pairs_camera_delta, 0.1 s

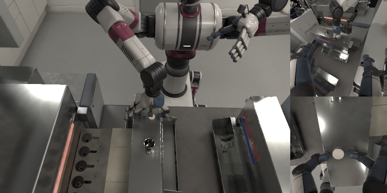R 27 86 939, -2 69 72, -100 -3 1, 44, tips 0 -31 129, 23 103 129, 0 30 131, -23 103 129. L 295 -195 850, -72 66 19, -38 -61 70, 126, tips 0 76 145, 23 -74 147, 0 -74 147, -23 -74 147. Camera 1825, 0 -60 -80

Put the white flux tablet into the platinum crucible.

R: position x=+0 y=+4 z=+5 grip=+1 thumb thumb_x=+0 thumb_y=-1 thumb_z=+1 index index_x=+0 index_y=+0 index_z=+1 middle middle_x=+0 middle_y=+0 middle_z=+0 ring ring_x=+0 ring_y=+0 ring_z=+1 | L: position x=+0 y=+0 z=+0
